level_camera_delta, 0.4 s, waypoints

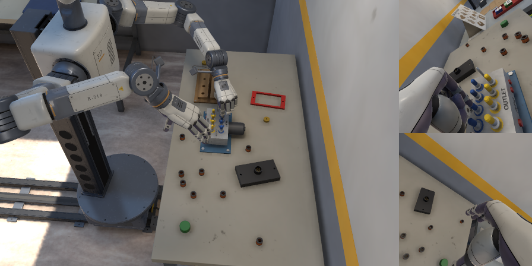R -36 772 641, 0 100 0, 99 0 -17, 96, tips 15 -12 123, 21 106 124, 4 106 125, -13 107 122, -28 104 102. L 96 1050 958, 8 96 -27, -25 28 93, 0, tips 21 -44 80, 17 -48 124, 6 -44 74, -10 -40 66, -22 -39 59. Base. Camera 1144, 0 77 63, 100 0 0

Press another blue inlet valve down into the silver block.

R503501500500500500500 L500492498502500501500t500500500i500502500m500500501r500501501l500500500 B500500500
